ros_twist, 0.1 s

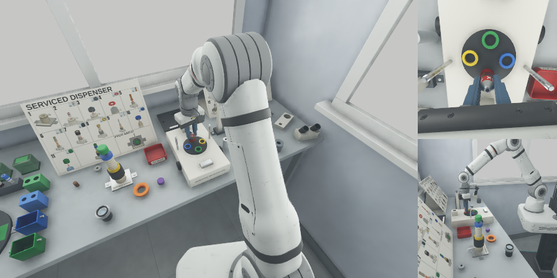R 592 149 950, -1 0 -100, -49 87 0, 22. Base. Camera 3 141 1525, 69 -8 -72, -11 -99 0

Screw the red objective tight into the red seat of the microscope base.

twist: {linear: {x: 0.001, y: 0.000, z: -0.003}, angular: {x: 0.00, y: 0.00, z: -0.07}}
gripper: {position: 0.000}
cmd_vel: {linear: {x: 0.000, y: 0.000}, angular: {z: 0.00}}
